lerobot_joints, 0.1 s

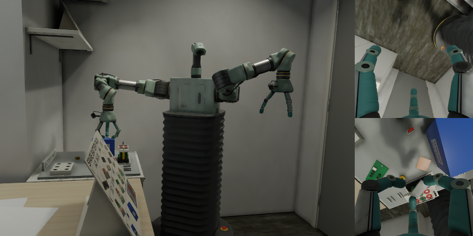R joints 110 69 -119 119 -117 93 45, 402 -369 139, 0 -1 -100, -91 41 0, 44, tips 0 -27 134, 29 13 135, -29 13 135. L joints 100 1 66 106 18 142 102, 330 500 334, 0 0 -100, 0 -100 0, 142, tips 0 82 147, 71 -41 147, -71 -41 147. Torso joints 321. Base. Camera 1740 537 470, -93 -35 -13, -36 93 3
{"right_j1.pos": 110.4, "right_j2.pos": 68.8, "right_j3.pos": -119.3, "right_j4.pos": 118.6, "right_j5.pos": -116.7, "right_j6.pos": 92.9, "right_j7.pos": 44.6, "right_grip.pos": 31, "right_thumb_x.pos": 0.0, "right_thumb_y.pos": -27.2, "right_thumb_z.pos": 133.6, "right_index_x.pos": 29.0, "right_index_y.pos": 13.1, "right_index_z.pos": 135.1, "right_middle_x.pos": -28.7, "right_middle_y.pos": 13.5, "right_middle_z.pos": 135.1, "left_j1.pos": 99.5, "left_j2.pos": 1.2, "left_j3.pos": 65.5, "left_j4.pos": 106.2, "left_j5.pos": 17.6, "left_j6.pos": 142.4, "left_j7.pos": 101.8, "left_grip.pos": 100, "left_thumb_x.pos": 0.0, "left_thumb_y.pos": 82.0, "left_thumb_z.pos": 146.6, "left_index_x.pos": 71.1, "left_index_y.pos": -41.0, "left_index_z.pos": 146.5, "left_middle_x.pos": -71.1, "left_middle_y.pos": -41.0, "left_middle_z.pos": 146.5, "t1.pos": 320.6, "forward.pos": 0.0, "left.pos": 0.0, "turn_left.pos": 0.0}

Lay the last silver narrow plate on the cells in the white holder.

{"right_j1.pos": 110.2, "right_j2.pos": 62.1, "right_j3.pos": -119.2, "right_j4.pos": 122.6, "right_j5.pos": -115.1, "right_j6.pos": 90.3, "right_j7.pos": 25.2, "right_grip.pos": 21, "right_thumb_x.pos": 0.0, "right_thumb_y.pos": -27.8, "right_thumb_z.pos": 133.5, "right_index_x.pos": 20.5, "right_index_y.pos": 11.7, "right_index_z.pos": 132.4, "right_middle_x.pos": -20.2, "right_middle_y.pos": 12.1, "right_middle_z.pos": 132.5, "left_j1.pos": 99.6, "left_j2.pos": 1.2, "left_j3.pos": 65.5, "left_j4.pos": 106.2, "left_j5.pos": 17.5, "left_j6.pos": 142.4, "left_j7.pos": 101.8, "left_grip.pos": 100, "left_thumb_x.pos": 0.0, "left_thumb_y.pos": 82.0, "left_thumb_z.pos": 146.6, "left_index_x.pos": 71.1, "left_index_y.pos": -41.0, "left_index_z.pos": 146.5, "left_middle_x.pos": -71.1, "left_middle_y.pos": -41.0, "left_middle_z.pos": 146.5, "t1.pos": 320.6, "forward.pos": 0.1, "left.pos": 0.1, "turn_left.pos": 0.0}
